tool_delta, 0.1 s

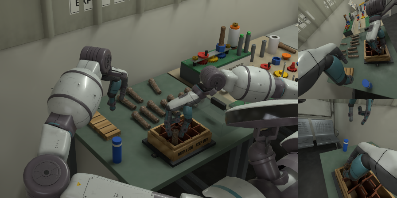R 137 1012 1318, -8 92 -38, -99 -4 10, 10, tips 20 37 154, 23 78 156, 9 56 78. L -87 872 1318, -1 100 0, -37 0 -93, 34, tips 21 -20 153, 21 -95 155, 9 -54 93. Base. Camera 1126, 2 55 84, 100 -3 0

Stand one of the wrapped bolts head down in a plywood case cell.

R509501478500500500501t500500499i500501500m500499501 L500500500t500500500i500501500m500500500 B500500500
